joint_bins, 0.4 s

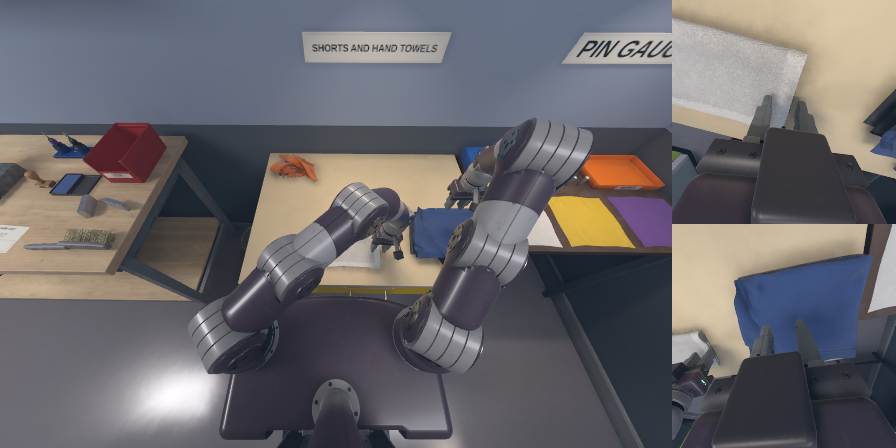R joints 28 52 -17 103 0 35 -29, 482 -416 974, 10 -5 -99, 1 -100 5, 34. L joints -50 66 3 74 -8 43 56, 384 -163 838, 1 14 -99, 0 -99 -14, 34. Torso joints 744. Base. Head 0 58. Camera 12 -3 1606, 53 0 -85, 0 -100 0

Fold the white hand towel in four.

128 128 128 128 128 128 128 92 128 131 129 126 128 126 128 92 128 128 128 128 128 128
